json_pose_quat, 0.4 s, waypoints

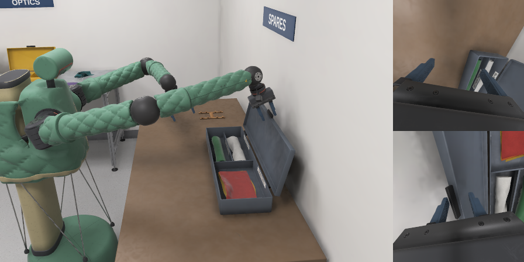R 1109 -235 1082, 41 1 -91, -91 -1 -41, 47. L 720 107 962, 38 0 -93, 93 0 38, 108. Base. Camera 703 -1689 1686, 4 91 -42, 100 -6 -2
{"right": {"position": [1.109, -0.235, 1.082], "rotation": [0.149, -0.696, 0.687, -0.145], "gripper": 0.047}, "left": {"position": [0.720, 0.107, 0.962], "rotation": [0.137, 0.693, 0.695, 0.135], "gripper": 0.108}, "base": [0.000, 0.000, 0.000]}

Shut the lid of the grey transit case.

{"right": {"position": [1.094, -0.234, 1.090], "rotation": [0.149, -0.696, 0.686, -0.149], "gripper": 0.038}}
